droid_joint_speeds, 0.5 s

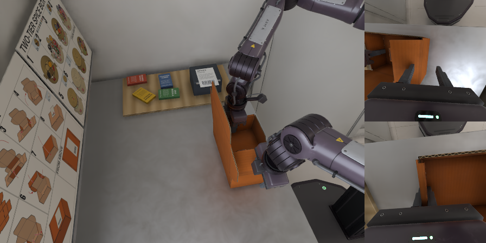R joints 100 41 -122 95 -64 5 144, 496 -228 881, 1 0 -100, 1 100 0, 9. L joints 98 28 -103 95 -64 12 159, 494 22 968, 0 -29 -96, 1 96 -29, 56. Torso joints 757. Base. Camera 748 373 1653, -7 -65 -75, -99 16 -5

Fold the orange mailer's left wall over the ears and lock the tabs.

[0.00, 0.00, 0.00, 0.01, 0.00, 0.00, 0.00, 1.00, -0.07, -0.33, -0.05, -0.23, -0.06, -0.08, 0.07, 0.48, 0.000, 0.000, 0.000, 0.000]
